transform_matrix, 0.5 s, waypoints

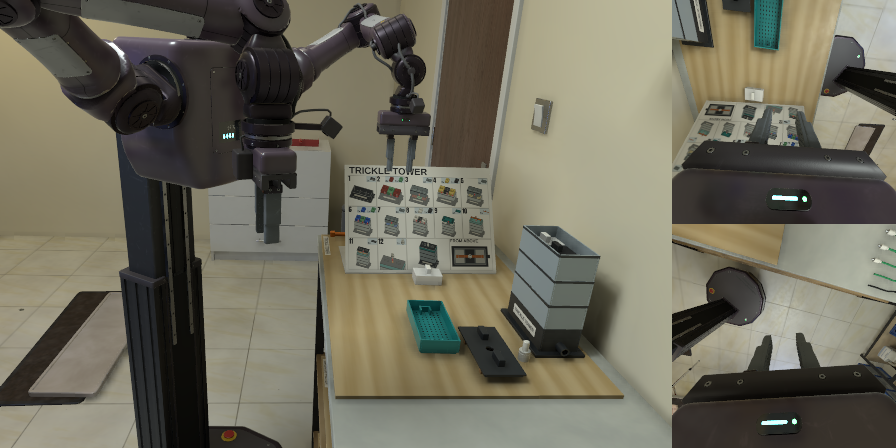R 383 -258 336, -1 -1 -100, 77 -64 0, 34. L 386 258 334, 0 0 -100, -85 -52 0, 34. Base. Camera 765 -803 584, -42 84 -34, 88 46 5
right matrix: 0.638 0.770 -0.006 0.383 0.770 -0.638 -0.006 -0.258 -0.008 -0.001 -1.000 0.336; gripper: 0.034
left matrix: 0.521 -0.854 0.000 0.386 -0.854 -0.521 -0.001 0.258 0.001 0.000 -1.000 0.334; gripper: 0.034
base: 0.000 0.000 0.000

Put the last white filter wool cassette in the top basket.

right matrix: 0.638 0.770 -0.006 0.383 0.770 -0.638 -0.005 -0.258 -0.008 -0.001 -1.000 0.337
left matrix: 0.521 -0.853 0.001 0.386 -0.853 -0.521 -0.001 0.258 0.001 0.000 -1.000 0.334
base: 0.000 -0.007 0.063
